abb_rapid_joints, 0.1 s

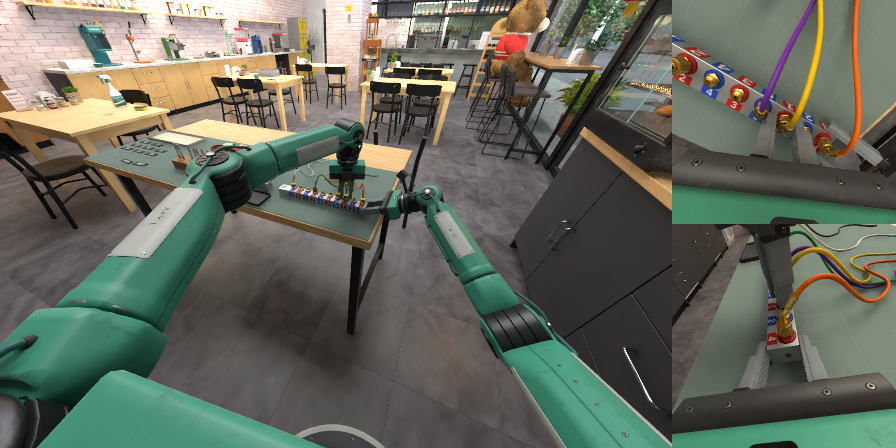R joints 57 4 -36 57 -91 65 -60, 767 90 20, 12 92 -38, 99 -13 0, 35. L joints 93 17 -91 51 -88 92 48, 782 161 50, 0 0 -100, 25 -97 -1, 18. Torso joints 471. Camera 139 23 469, 74 20 -64, 26 -97 0
T_ROB_R: MoveAbsJ [57.3,3.7,-36.4,56.9,-90.8,64.8,-60.2], vmax, fine, tool0;
T_ROB_R: g_MoveTo 34.8;
T_ROB_L: MoveAbsJ [93.3,17.0,-91.2,50.5,-87.7,91.9,47.9], vmax, fine, tool0;
T_ROB_L: g_MoveTo 17.8;
Set_torso [470.7];

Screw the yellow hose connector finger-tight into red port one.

T_ROB_R: g_MoveTo 24.4;
T_ROB_L: MoveAbsJ [93.2,16.9,-90.9,50.6,-88.0,92.0,20.2], vmax, fine, tool0;
T_ROB_L: g_MoveTo 9.8;
